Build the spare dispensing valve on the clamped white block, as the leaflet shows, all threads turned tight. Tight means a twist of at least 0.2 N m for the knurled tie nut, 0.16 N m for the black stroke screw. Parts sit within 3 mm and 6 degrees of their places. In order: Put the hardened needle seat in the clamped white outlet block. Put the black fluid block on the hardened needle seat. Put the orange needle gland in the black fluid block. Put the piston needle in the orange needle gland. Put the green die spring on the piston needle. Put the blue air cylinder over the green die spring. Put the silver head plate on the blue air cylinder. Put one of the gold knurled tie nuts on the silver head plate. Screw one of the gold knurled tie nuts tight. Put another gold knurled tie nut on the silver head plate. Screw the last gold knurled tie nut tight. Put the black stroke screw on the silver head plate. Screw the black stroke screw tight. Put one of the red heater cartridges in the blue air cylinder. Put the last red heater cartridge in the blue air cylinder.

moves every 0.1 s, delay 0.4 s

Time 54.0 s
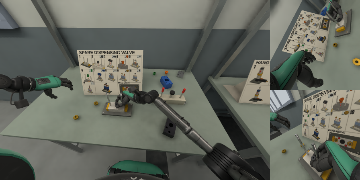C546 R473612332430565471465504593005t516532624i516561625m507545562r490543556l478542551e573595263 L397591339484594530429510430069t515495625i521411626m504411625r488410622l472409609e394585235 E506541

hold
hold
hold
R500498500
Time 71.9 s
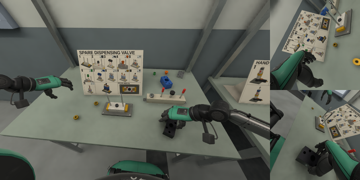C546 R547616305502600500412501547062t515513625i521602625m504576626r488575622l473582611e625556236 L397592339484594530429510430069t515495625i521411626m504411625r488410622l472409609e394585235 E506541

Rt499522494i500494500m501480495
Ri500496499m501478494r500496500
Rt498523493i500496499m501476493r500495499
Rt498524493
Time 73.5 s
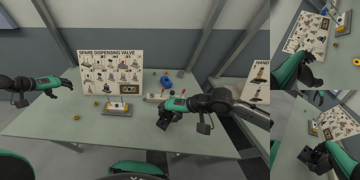C546 R538600309501600500419501558045t517521624i521582628m503579627r488579621l473588610e622561243 L397592339484594530429510430069t515495625i521411626m504411625r488410622l472409609e394585235 E506541

R454467516501519500500
R453471516501519500500
R453476516500519500500
R453480516500519500500e443481535
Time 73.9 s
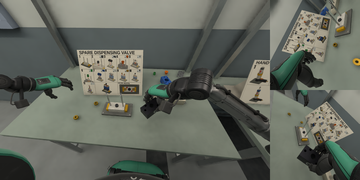C546 R519585316501600499438501578045t516521624i521582628m503579627r487579621l473588610e605572266 L397592339484594529429510430069t515495625i521411626m504411625r488410622l472409609e394585235 E506541

R453484516500519500500t496526492m502477492e450469531
R453489516501519500500e457459527
R456496515501518500500e460459521
R461503514500516500500e464466513
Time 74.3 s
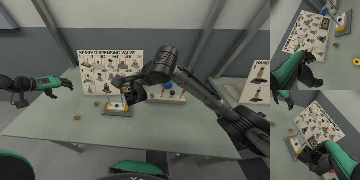C546 R500574322501600499461501592045t516521624i521582628m503579627r487579621l473588610e581569286 L397592339484594529429510430069t515495625i521411626m504411625r488410622l472409609e394585235 E506541

R475511509500511500500e479478507
R490514504e496487503
R499511500500501501500e504495501
hold
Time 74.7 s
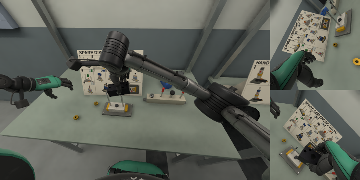C546 R480570329502600500488501599045t514521624i521582628m503579627r487580621l473588610e561554297 L397592339484594529429510430069t515495625i521411626m504411625r488410622l472409609e394585235 E506541

hold
hold
R500499500500500501500
R501501500501502503500e506500500
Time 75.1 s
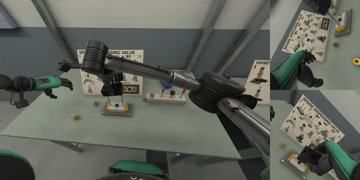C547 R474574331502600500498500600045t514521624i521582628m503579627r487580621l473588610e556548299 L397592339484594529429510430069t515495625i521411626m504411625r488410622l472409609e394585235 E506541

R502502501502503506500
R502502501502504507500e511499500
R501502500501503506500t499526493i500499500m502476492
R501501500501502504500e506497500
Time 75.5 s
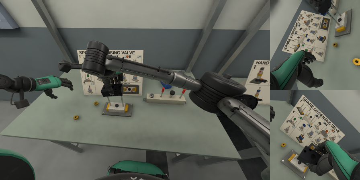C546 R474575331501600500498500600045t514521624i521582628m503579627r487580621l473588610e556548299 L397592339484594529429510430069t515495625i521411626m504411625r488410622l472409609e394585235 E506541

R500501499
R500501500
R500502499
R500501500
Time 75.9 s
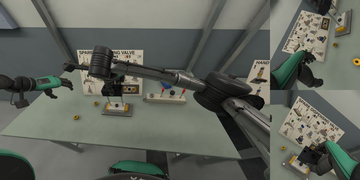C546 R474576332493600502503498600045t514521624i521582628m504579627r487580621l473588610e560548299 L397592339484594529429510430069t515495625i521411626m504411625r488410622l472409609e394585235 E506541

R500501500
R500502500
R501503500
Rt500527492m500477491
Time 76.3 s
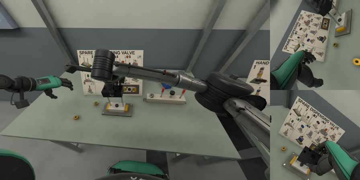C546 R474577332491600502504498600045t514520624i521582628m505579627r488580621l473588610e561548299 L397592339484594530429510430069t515495625i521411626m504411625r488410622l472409609e394585235 E506541

hold
hold
hold
hold
